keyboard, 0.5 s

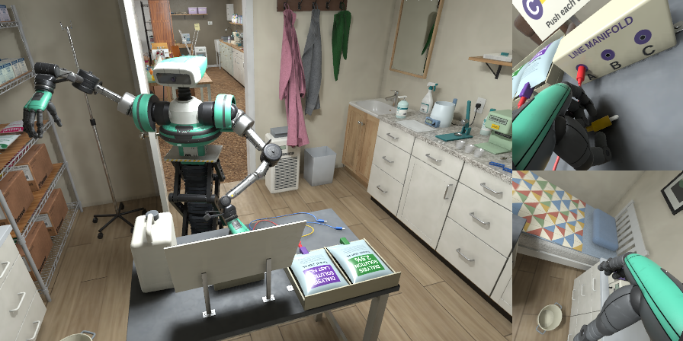R -775 388 1095, 0 100 0, -9 0 -100, 96, tips 15 -12 123, 21 106 124, 4 106 125, -13 107 122, -28 104 102. L -91 945 1049, 6 100 -8, -60 10 80, 14, tips 17 -26 106, 17 -68 108, 7 -44 74, -10 -41 66, -22 -39 59. Base. Camera 1754, -1 46 89, 100 2 0

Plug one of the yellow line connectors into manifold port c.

L> f7 x1 thumb 1 -3 0 index 0 3 0
